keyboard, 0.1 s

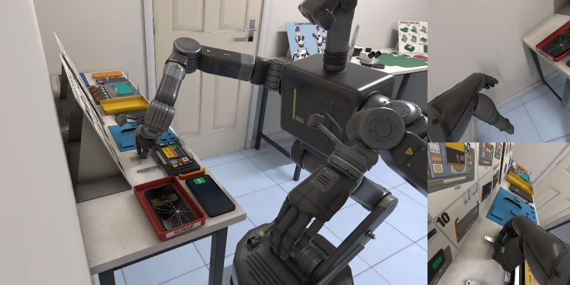R -211 539 843, -13 99 -5, -40 0 92, 0, tips 17 35 107, 19 53 108, 6 44 71, -10 40 63, -21 40 57. L 179 403 402, 0 100 0, 86 0 52, 96, tips 15 12 123, 21 -106 124, 4 -106 125, -13 -107 122, -28 -104 102. Base. Camera 1341, 3 49 87, 100 -6 0

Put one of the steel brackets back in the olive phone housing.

R> r3
